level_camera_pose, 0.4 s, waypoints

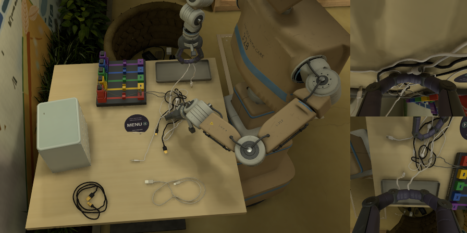R 67 968 938, 0 100 -1, -100 0 -7, 0, tips 0 -4 129, 0 5 131. L 10 1122 801, -33 79 52, -85 0 -53, 0, tips 0 6 129, 0 -3 130. Base. Camera 1124, 1 82 57, 100 -1 0
R517742485500600499400500493000t500500500i500500500 L503780450467579552415500447000t500500500i500500500 B500500500

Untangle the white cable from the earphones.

R513763497500600500401500485000t500521482i500468468 L503781450t500477479i500534464
